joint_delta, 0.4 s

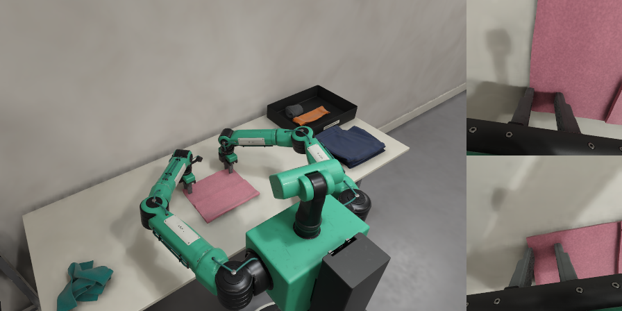R joints 92 20 -105 61 -81 79 -50, 747 -152 866, -1 0 -100, -100 0 1, 31. L joints 90 15 -99 60 94 -82 -45, 742 91 866, 0 1 -100, -100 -1 0, 31. Torso joints 574. Base. Camera -335 492 2039, 64 -40 -65, -55 -83 -3

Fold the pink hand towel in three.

R501506499513499498507491 L506503491511507504506491 T498 B500500500
